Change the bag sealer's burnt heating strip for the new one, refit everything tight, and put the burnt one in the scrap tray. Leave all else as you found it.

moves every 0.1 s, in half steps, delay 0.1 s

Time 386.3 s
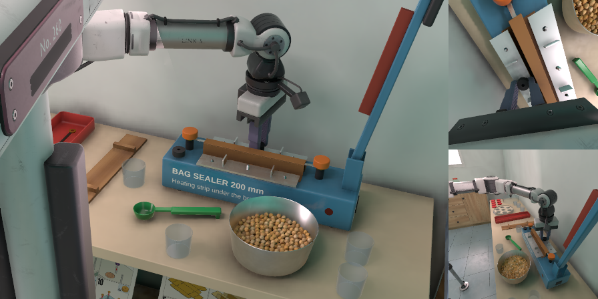C531 R528655509503600506432507427022e440593479

R498500501503610507500e501494502
R498500501503608507500
R498500501502608509500
R498500501503610510500
R498500501503610510500
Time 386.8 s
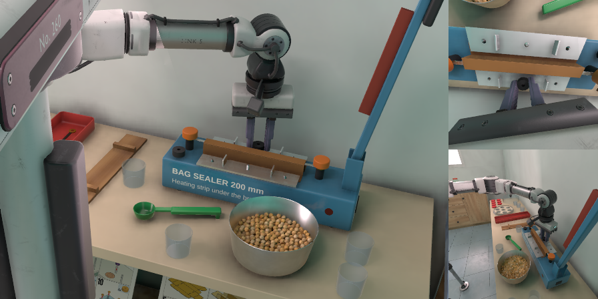C531 R528655509504600507402502521022e440593479

R498500501503604510500
R498500501502586509500
R498500501503564507510
R498500501503540507506
R498500501502520506500
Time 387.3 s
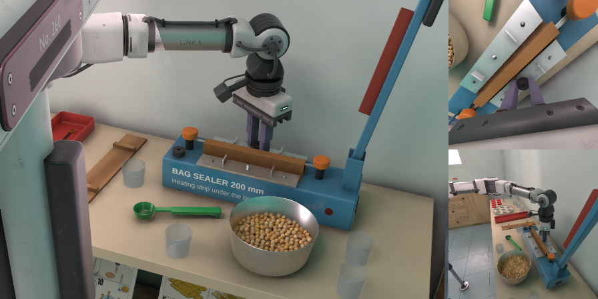C531 R528655509504600507439497580031e439594479

R500500500503508503500
hold
hold
hold
hold
hold
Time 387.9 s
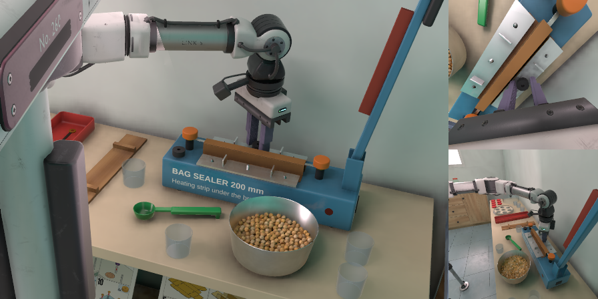C531 R528655509502600508442495582028e440594479

R500500500499478498500
R500500500499450496500
R502500499499422493500
R500500500499402493500
R500502500497394493500
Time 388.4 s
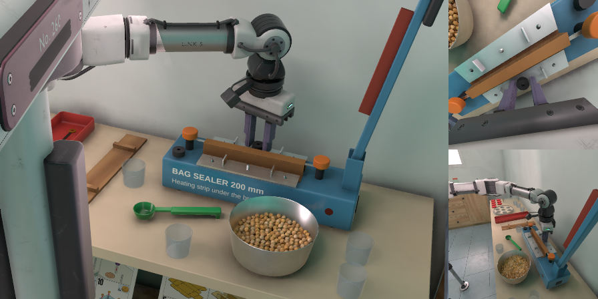C531 R528655509503600507408499540028e440596479

R500500500498392491500e501466502
R500500500498390491500
R500498500498390491500e498486501
R499504498498390491500
R500500500498390491500e498500501
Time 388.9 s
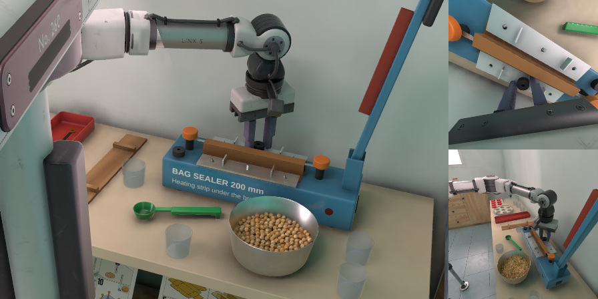C531 R528655509503600507419507442028e440593479

R500498500498392491500
R500500500497392493500e500500500
R500502500497390493500
R500500500498390491500
R500500500498392491500e498500501
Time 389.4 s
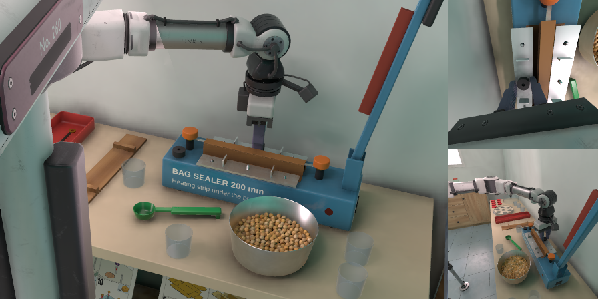C531 R528655509504600507509506401028e439594479

R500500500498392491500
R500498500499390493500
R500500500497390493500e503502500
R500500500497390493500
R500500500498390491500
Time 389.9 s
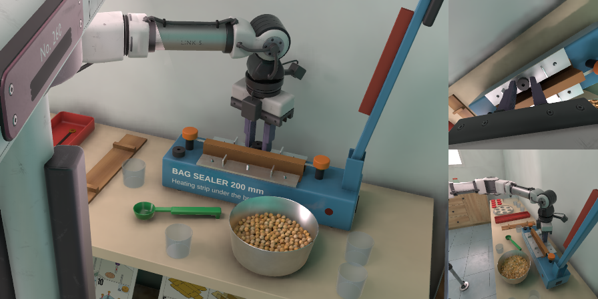C531 R528655509503600507590500457028e439594479

R500500500498392491500e497504500
R500500500498396491500
R500500500499414493500
R500502500499436496483e503500500
R500500500499460498500
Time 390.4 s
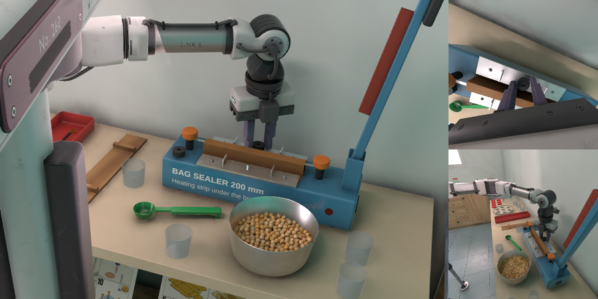C531 R528655509503600508592494540028e439595479

R500500500
R500500500500516500500
R500500500501544502500
R500500500502574506500e497496500
R500500500502598509500
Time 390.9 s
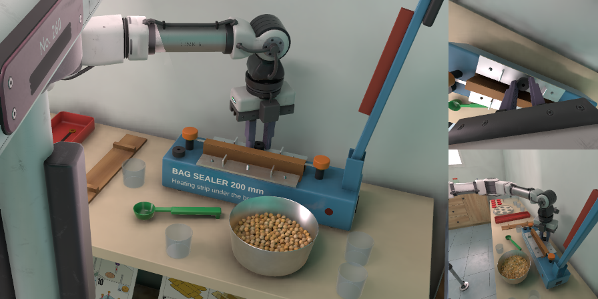C531 R528655509504600508599495516023e439595479

R500500500502608509500e500492500
R500500500502610509500
R498500501503610510500e506494501
R498500501503610510500
R498500501503608510500e506490501
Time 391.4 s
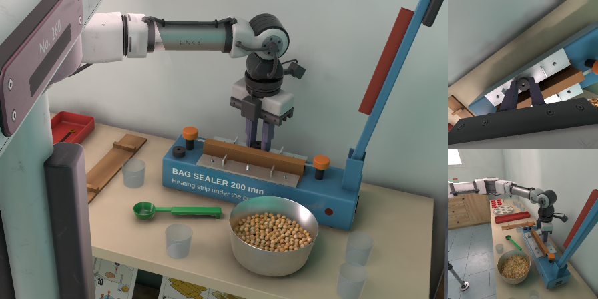C531 R528655509505600506572501431023e439594479

R498500501506608511500
R498500501508610509500
R500500500506610508500e501492502
R500500500505610509500
R498500501505610509500e500494500
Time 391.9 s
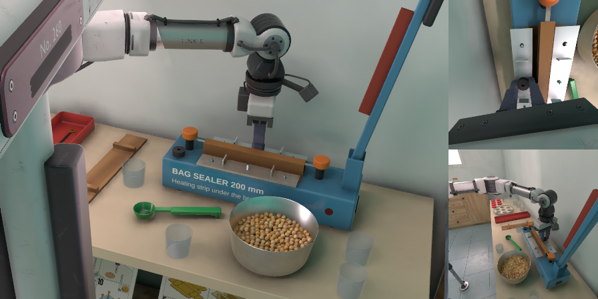C531 R528655509503600506468507406023e440593479

R498500501503610507500
R498500501503610507500e496496501
R498500501503608507500
R498500501502608509500e501494502
R498500501502610509500
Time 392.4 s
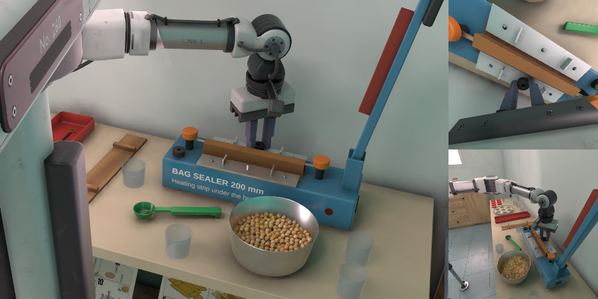C531 R528655509503600507402504480022e440592479

R498500501502610509500e501496502
R498500501503608510500
R498500501503604510500
R498500501502586509500
R498500501503564507510
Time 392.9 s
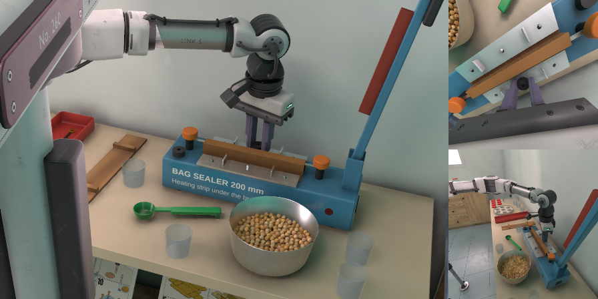C531 R528655509504600506427499568022e439593479

R498500501503540507506
R498500501504520505500
R500500500503508503500
hold
hold
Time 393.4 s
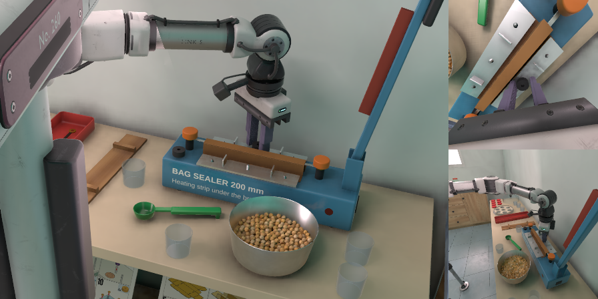C531 R528655509503600507442496582028e440593479

R500500500500500500500
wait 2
R502500499499478498500
R502500499499450496500
R500500500499422493500
R500500500499402493500
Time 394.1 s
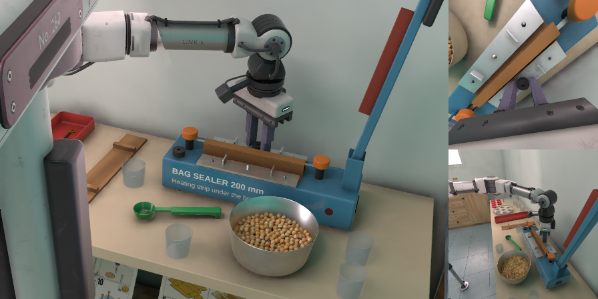C531 R528655509503600507424498564028e440594479

R500500500498394491500
R500502500498392491500e501476502
R500500500497390493500
R500498500498390491500e501490502
R500502500498390491500
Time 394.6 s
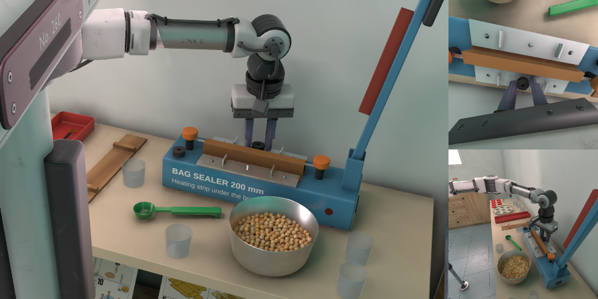C531 R528655509503600507405505469028e440592479

R500500500498390491500e498500501
R500500500498392491500
R500500500497392493500e500500500
R500500500497390493500
R500500500498390491500
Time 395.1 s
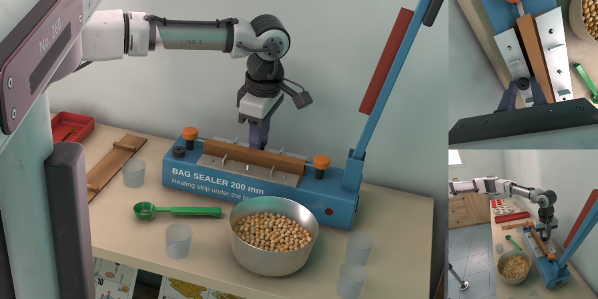C531 R528655509504600507468507406028e440593479

R500500500498392491500
R500500500498392494500
R500500500497390493500e503494500
R500502500498390491500
R500500500499390493500e500494500
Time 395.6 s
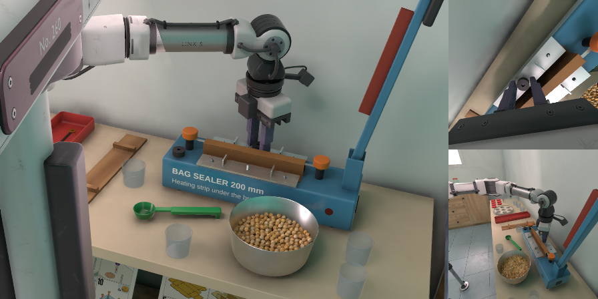C531 R528655509504600507573502431028e439594479

R500500500498390491500
R500498500498392491500
R500500500498396491500e500506500
R500500500499414493500
R500500500499436496472
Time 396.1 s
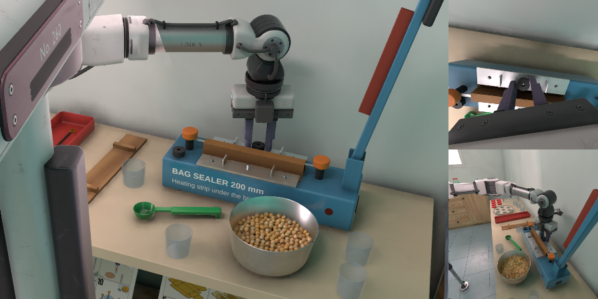C531 R528655509504600508597495524028e439595479

R500502500497460497500
hold
R500500500501524502500e497490500
R500498500502560506500
R500498500502588506500
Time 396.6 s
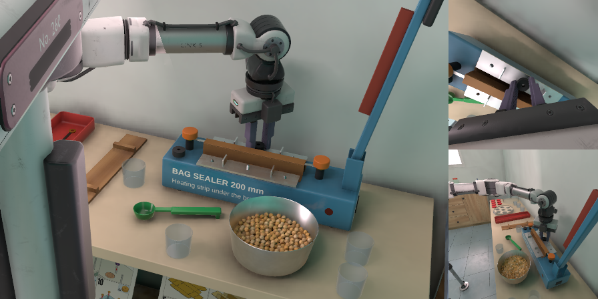C531 R528655509503600508594494533023e440595479

R500500500501604507500e498496501
R500500500502608509500
R500500500503610510500e499494498
R500500500503610510500
R500500500505610509500e503490500
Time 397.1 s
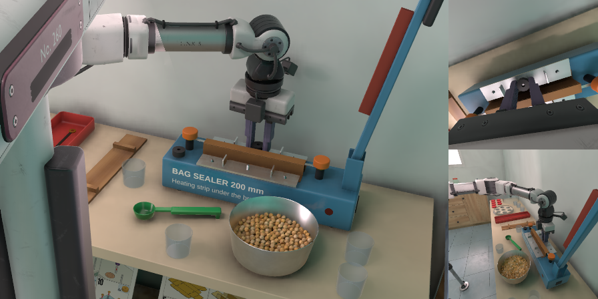C531 R528655509504600506580500440023e439594479

R498500501505610509500
R498500501506610511500
R498498501506610511500e503490500
R498498501506610508500
R498498501505610506500e497492503
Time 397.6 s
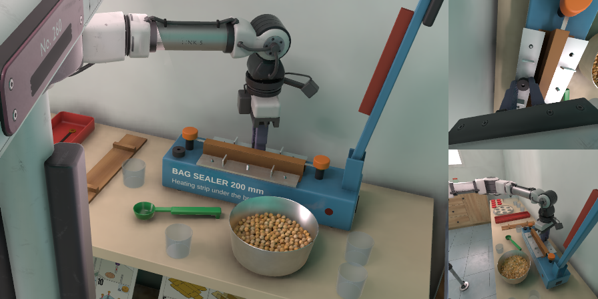C531 R529655509503600505489506401023e440593479

R498498501503610507500
R498498501505612509500e500494500
R498498501505612509500
R498498501505612509500e501494502
R498500501505610509500
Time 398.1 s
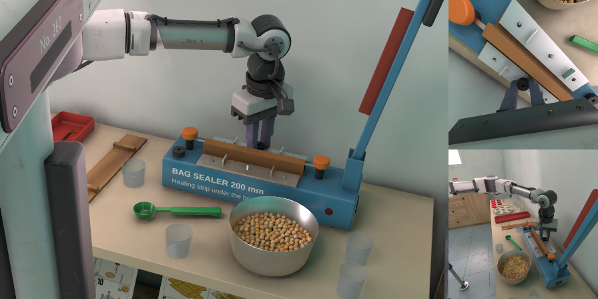C531 R528655509503600506409505458023e440592479

R500500500503600507500e498494501
R500500497501582504500
R499500498500550503500
hold
hold
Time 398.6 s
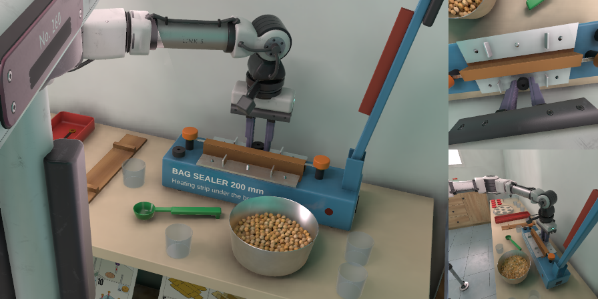C531 R528655509503600507403501525023e440592479

hold
R498500501501520502500
R498500501503538503500
R499500498501544504500
R499500498501546504500
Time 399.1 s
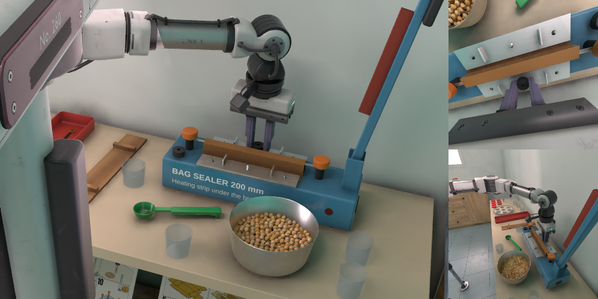C531 R529655509503600507409500541022e440592479

R497500500501532504500
R497500500500514503500
hold
hold
R497500500501522504500
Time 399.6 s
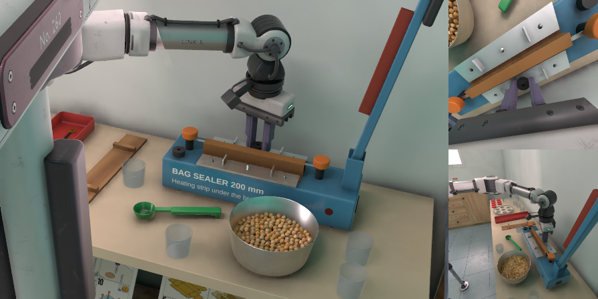C531 R529655509503600507417499556023e440593479

R497500500501542504500
R498500501501548504500
R498500501502546506500
R498500501501530504500
hold
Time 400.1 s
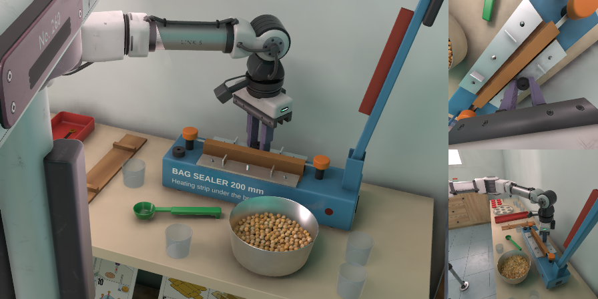C531 R528655509503600507441496581024e440593479

hold
R498500501501500502510
R498500501501500502504
hold
hold
hold
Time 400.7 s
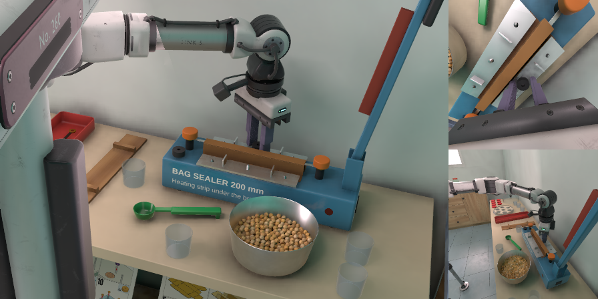C531 R528655509503600507442496582028e440593479

R500500500501500502500
hold
hold
R499488498
R500474497
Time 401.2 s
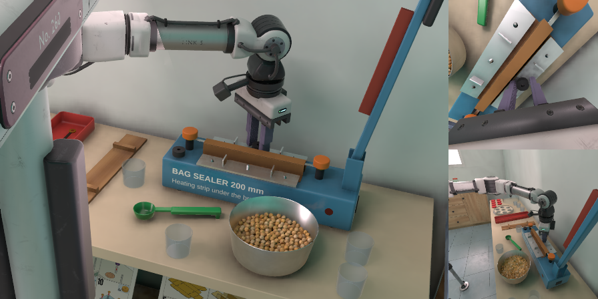C531 R528654509503600507442496582028e440593479

R497460497500496500500
R495456497499486498507e492460499
R486460496497460497500e487460500
R477468493499434496500e474476500
R469482494498418494500e471488503
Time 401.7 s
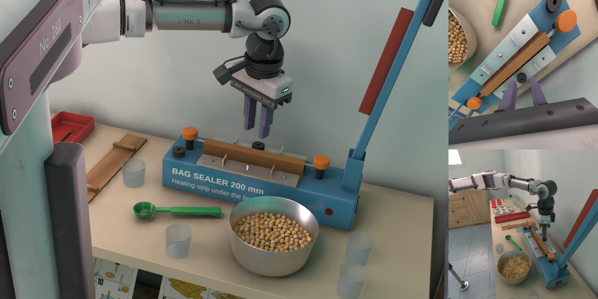C531 R525644508503600507421498562033e436585479

R468490495496410495500e467494501
R468494495496406495500e470496501
R468496495496404495500e466496499
R468496495496404495500e469496500
R468496495496404495500e469496500
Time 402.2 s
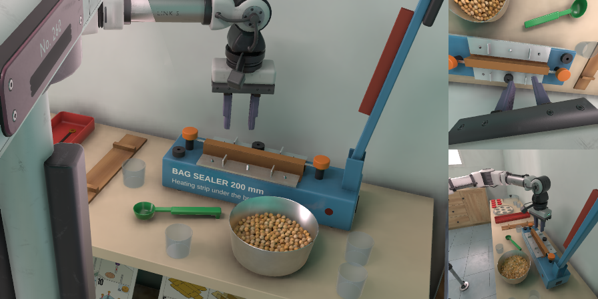C531 R517642507502600505401503488035e429584479

R468496495496404495500e472494500
R468496495497404497500e470496498
R466496496497404497500e469492497
R468496495497404497500e468488495
R468494495497404497500e471488496
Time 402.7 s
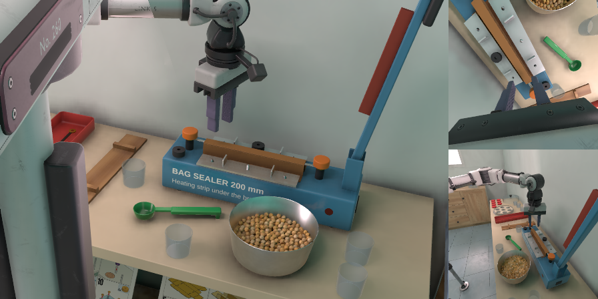C531 R507641505502600503457504410035e419582478

R468494495496406498500e471492496
R466496496496406498500e469490494
R466496496497404500500
R468496495499404498500
R468496495499404498500e471490493
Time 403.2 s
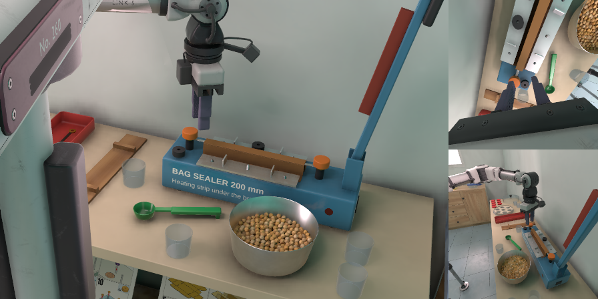C531 R498640504502600502544501410035e410580477

R466498496497404500500e472484491
R469504494497408500500e475486492
R473516496497424500500e477496493
R480524498498444501500
R490528500500470500500
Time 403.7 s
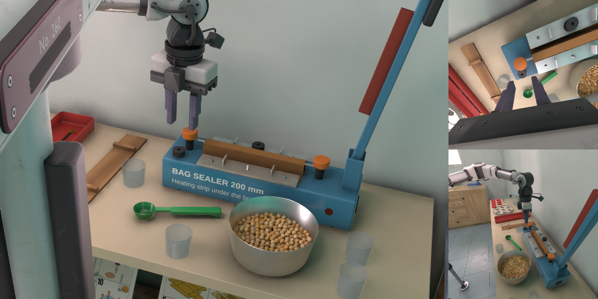C531 R491642503501600500594499465035e404577475

R497526500500490500500
R499516498
hold
hold
hold
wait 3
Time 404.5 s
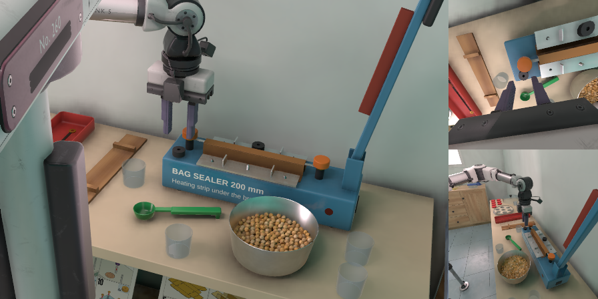C531 R490646503501600500595499469035e403579475

R500512500
R500524500
R502536499
R502542499
R500538500e501514502
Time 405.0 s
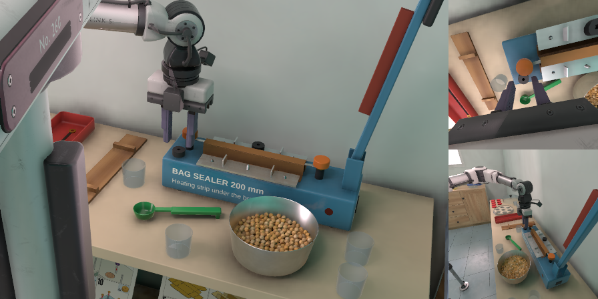C531 R490653503501600500595499469035e404584476

R500526503
R500512500
hold
hold
R500500500500500500465
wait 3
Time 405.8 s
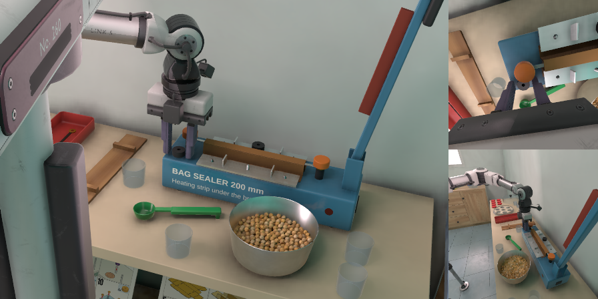C531 R490657503501600500595499469035e404585476

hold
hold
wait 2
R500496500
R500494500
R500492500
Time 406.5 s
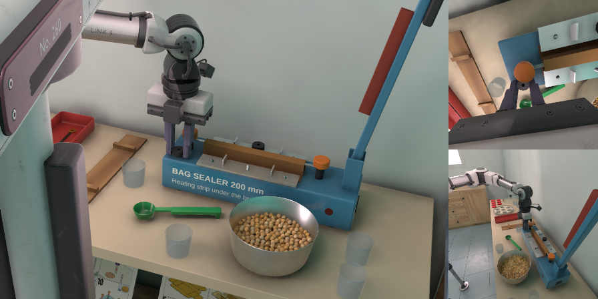C531 R490656503501600500595499469023e404584476

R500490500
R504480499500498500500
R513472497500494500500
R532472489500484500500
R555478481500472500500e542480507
